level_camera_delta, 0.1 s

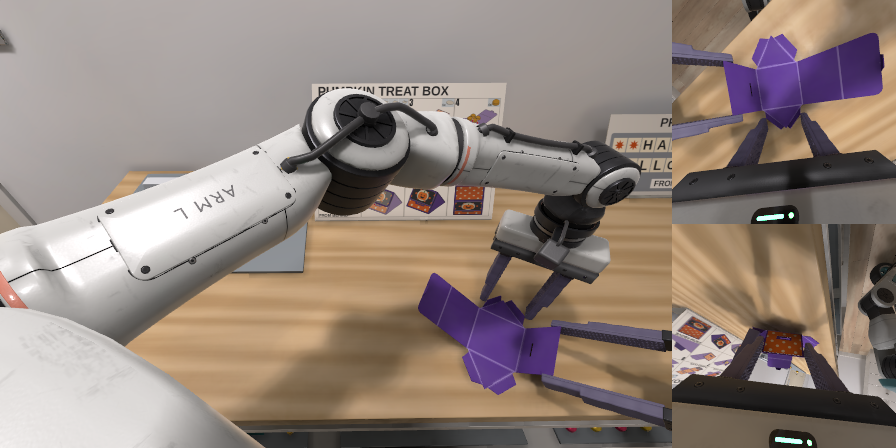R 325 449 202, -64 57 51, -49 21 -85, 75. L 296 461 301, 0 100 0, -87 0 50, 62. Base. Head 31 43. Camera 500, 0 68 73, 100 0 0

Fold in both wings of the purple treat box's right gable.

R500500500500499500495 L500499501500500500473 B500500500 E500500
